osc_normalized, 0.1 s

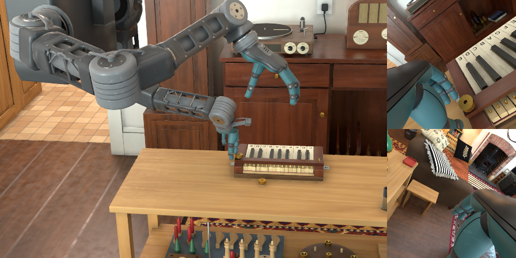R 585 -60 464, 0 0 -100, 100 0 0, 96, tips 15 -12 123, 21 106 124, 4 106 125, -13 107 122. L 341 383 75, 1 0 -100, 19 -98 0, 32, tips 14 -23 124, 24 -70 125, 7 -70 125, -10 -40 66. Base. Camera 947 -1532 1019, -33 86 -39, 94 35 -4

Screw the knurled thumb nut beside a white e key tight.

[0.000, 0.000, 0.000, 0.000, 0.000, 0.000, -1.00, 0.000, 0.000, 0.000, 0.000, 0.000, 0.000, 0.000, 0.000, 0.000, 0.000, 0.000, 0.000, 0.033, -0.005, 0.002, 0.000, 0.000, 0.000, 0.36, 0.009, 0.005, 0.003, 0.000, 0.000, 0.000, 0.000, 0.000, 0.000, 0.000, 0.000, 0.000, 0.000, 0.000, 0.000]
